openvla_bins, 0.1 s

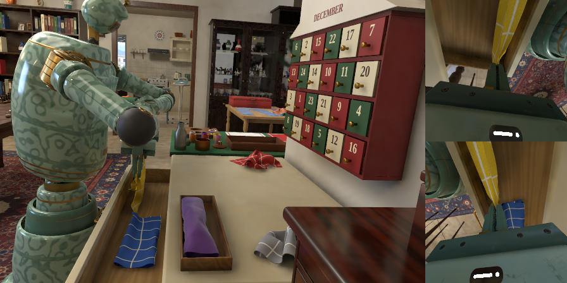R -260 111 1047, -12 97 21, 99 9 14, 4. L -291 59 1289, -14 95 28, -99 -10 -13, 3. Base. Camera 1118, 6 -98 -21

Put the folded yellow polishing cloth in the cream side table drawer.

133 133 130 129 129 122 0 132 133 130 135 130 121 12 128 128 128
